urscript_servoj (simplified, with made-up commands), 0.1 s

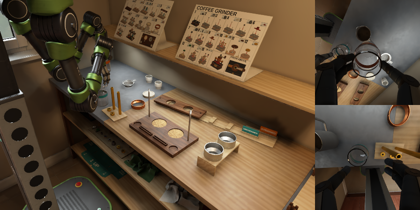R joints -36 10 117 33 -101 137, 400 81 1007, -1 -1 -100, 5 -100 1, 79, tips 0 -49 146, 12 47 147, -12 47 147. L joints -4 16 128 -21 -107 -161, 516 225 1095, -1 0 -100, 89 46 -1, 56, tips 0 36 145, 12 -37 147, -12 -37 147. Torso joints 678. Base. Camera -253 -1091 1623, 59 62 -52, 73 -68 0
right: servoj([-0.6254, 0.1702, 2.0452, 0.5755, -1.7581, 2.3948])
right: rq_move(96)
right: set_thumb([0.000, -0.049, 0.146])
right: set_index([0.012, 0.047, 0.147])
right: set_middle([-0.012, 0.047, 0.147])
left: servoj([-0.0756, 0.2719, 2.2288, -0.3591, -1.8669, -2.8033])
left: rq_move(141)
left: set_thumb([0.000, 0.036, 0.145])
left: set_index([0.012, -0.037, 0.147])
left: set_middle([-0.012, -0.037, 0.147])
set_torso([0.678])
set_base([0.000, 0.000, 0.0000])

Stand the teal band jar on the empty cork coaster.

right: servoj([-0.6741, 0.1736, 1.9472, 0.5452, -1.6427, 2.3814])
right: rq_move(95)
right: set_index([0.012, 0.048, 0.147])
right: set_middle([-0.012, 0.048, 0.147])
left: servoj([-0.0758, 0.2734, 2.2293, -0.3592, -1.8690, -2.8038])
left: rq_move(171)
left: set_thumb([0.000, 0.014, 0.139])
left: set_index([0.012, -0.018, 0.143])
left: set_middle([-0.012, -0.019, 0.143])
set_base([0.000, 0.000, 0.0002])
